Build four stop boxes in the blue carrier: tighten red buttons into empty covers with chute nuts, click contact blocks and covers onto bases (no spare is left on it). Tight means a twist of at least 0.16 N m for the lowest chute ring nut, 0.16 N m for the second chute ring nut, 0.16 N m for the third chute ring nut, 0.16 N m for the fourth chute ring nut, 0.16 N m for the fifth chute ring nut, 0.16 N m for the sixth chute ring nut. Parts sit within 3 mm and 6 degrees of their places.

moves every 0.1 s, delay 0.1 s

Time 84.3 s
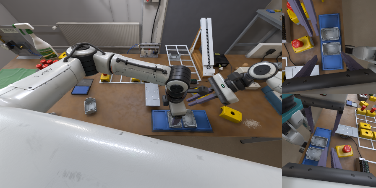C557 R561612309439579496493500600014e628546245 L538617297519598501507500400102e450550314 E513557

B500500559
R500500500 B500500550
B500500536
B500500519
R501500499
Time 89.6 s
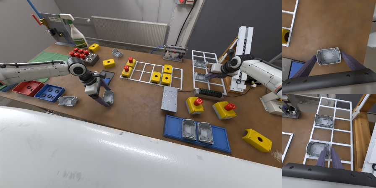C557 R624631373512588546597500474004e609551270 L445633328520598502511500401110e375543284 E513557

hold
hold
hold
hold
R500489500 L500489500
R500478499e508486497 L501478501
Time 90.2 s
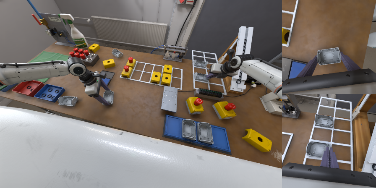C557 R624629373512588546597500475003e609551270 L445631328520598502511500401091e375543283 E513557

R500474497e510483494 L503474501
R499474494499497500500 L509476500500501500500
R496472484498491500500 L524480500500503500500
R493471473496486500500 L539483499500504500500
R490475460494480500500 L549487497500504501500
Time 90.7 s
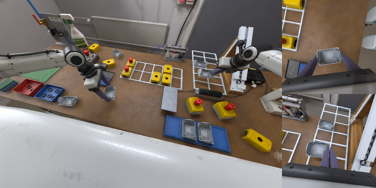C557 R623614366508589545599498486003e619542262 L455619328520598501507500400091e378541289 E513557

R488481451493475500500 L553491495500505500500
R487490446494473500500e523492460 L555494492500505500500
R485497443495471501500e520492458 L555496489500505500500
R485499442495471501500 L554497485500505500500e542504528
R485498443496471502500 L554497483500505499500e544501525
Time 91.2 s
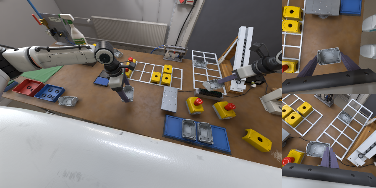C557 R615608337488593535593498537003e631537239 L486616323519598499497500400091e400545307 E513557

R485498443498471502500 L553497480500505499500
R486497442499471503500 L551497477500505499500
R486495442499472504500 L550496474500505499500
R486495443500472504500 L549496472500505499500
R487500443502472505500 L547497470500504500500
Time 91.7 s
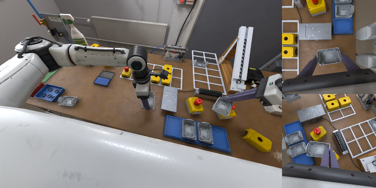C557 R608606305469592522561502579003e634535216 L514614310519598497488499401091e426547316 E513557

R487507444503473506500 L545497467500504500500
R488517450503476505500 L543499464500505499500e548500500
R491526458502480505500 L541501462500505499500
R494529473501488503500 L538505462500504499500
R498526488501495501500 L533510464500504499500
